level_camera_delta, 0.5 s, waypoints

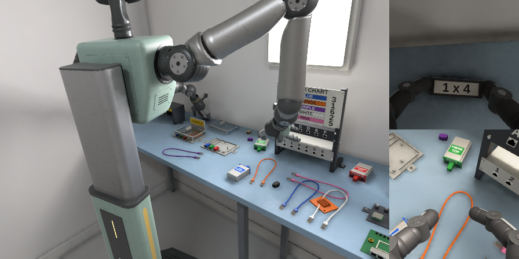R 274 491 970, 1 70 71, 100 0 -1, 34, tips 0 -27 145, 23 103 129, 0 25 147, -23 102 130. L 15 630 1623, 35 88 31, 61 4 -79, 56, tips 0 40 145, 23 -89 139, 0 -33 147, -23 -89 139. Base. Camera 660, -4 40 91, 100 9 0

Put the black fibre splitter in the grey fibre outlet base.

R499500499500500500501t500499500i500499500m500501500r500500501 L488409451506487492485t500495500i500501500m500506499r500501500 B500500500
